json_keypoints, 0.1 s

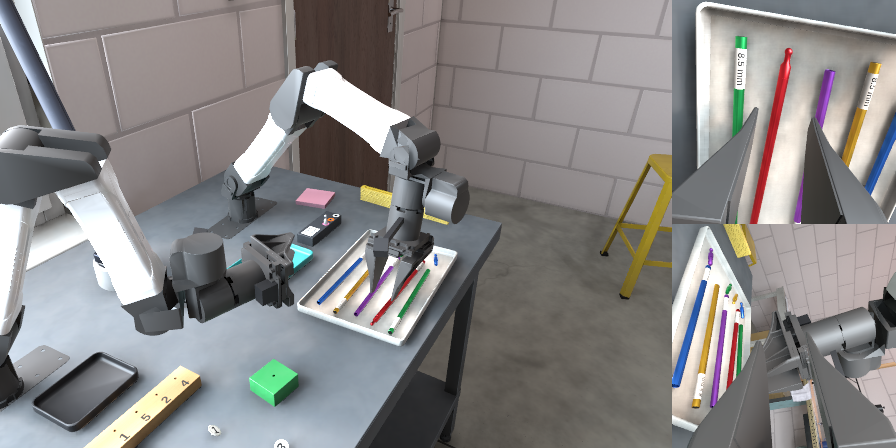R 330 69 125, 38 93 -1, 4 -1 100, 30. L 485 120 49, -5 -17 -98, -100 7 4, 36. Camera 740 -556 581, -40 78 -49, 89 45 0
{"right": {"points": [284.8, -42.1, 125.7, 329.1, 69.2, 99.8, 331.1, 68.8, 149.8]}, "left": {"points": [491.1, 140.8, 167.4, 457.3, 122.3, 50.3, 513.5, 118.2, 48.3]}}

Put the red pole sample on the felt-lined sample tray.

{"right": {"points": [284.6, -41.9, 125.6, 329.1, 69.4, 100.1, 331.0, 68.9, 149.5]}, "left": {"points": [491.8, 140.5, 201.6, 457.1, 121.9, 84.3, 517.2, 117.5, 82.7]}}
